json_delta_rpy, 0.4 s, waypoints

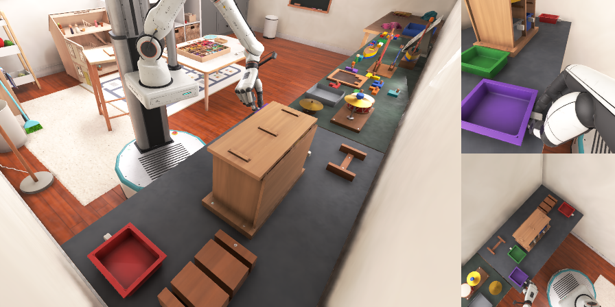R 490 333 30, 48 14 -87, 27 -96 -1, 0, tips 22 51 175, 23 83 177, 9 62 92, -14 58 81, -31 58 74. Base. Camera 1220 -412 632, -58 48 -66, 59 81 6

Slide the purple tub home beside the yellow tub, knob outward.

{"arm": {"position": {"x": 1.2, "y": -3.8, "z": 38.8}, "thumb": {"thumb_x": 1.9, "thumb_y": 17.8, "thumb_z": -6.4}, "index": {"index_x": 2.0, "index_y": -16.9, "index_z": -7.0}, "middle": {"middle_x": 0.0, "middle_y": 1.6, "middle_z": -2.4}, "ring": {"ring_x": -0.2, "ring_y": 1.3, "ring_z": -1.1}, "little": {"little_x": -0.1, "little_y": 1.2, "little_z": -1.4}}, "base": {"forward": 0.3, "left": -0.2, "turn_left": 0.0}}
